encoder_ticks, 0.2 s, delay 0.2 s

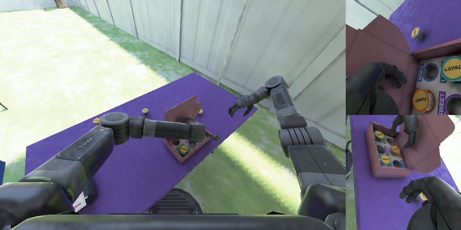R joints 57 36 -22 41 75 -102 -96, 529 -391 933, 0 0 -100, 3 100 0, 60, tips 15 9 124, 24 84 125, 6 84 125, -10 40 66, -21 39 60. L joints 66 1 -97 89 22 -89 78, 449 -83 877, 13 24 -96, -98 20 -8, 59, tips 15 -9 124, 24 -84 125, 6 -84 126, -10 -40 65, -21 -39 59. Torso joints 363. Base. Head 0 49. Camera 73 -3 1452, 66 0 -76, 0 -100 0
2701,2458,1797,2520,2901,889,955,60,15,9,124,24,84,125,6,84,125,-10,40,66,-21,39,60,2799,2055,944,3057,2296,1030,2936,59,15,-9,124,24,-84,125,6,-84,126,-10,-40,65,-21,-39,59,363,0,0,2048,2048,2601

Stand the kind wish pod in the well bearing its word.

2701,2458,1797,2519,2901,889,955,61,15,9,125,24,84,125,6,84,125,-10,40,66,-21,39,60,2866,2041,869,3053,2365,1062,3002,60,15,-10,124,24,-84,125,6,-84,126,-10,-40,66,-21,-39,59,363,0,0,2048,2049,2601
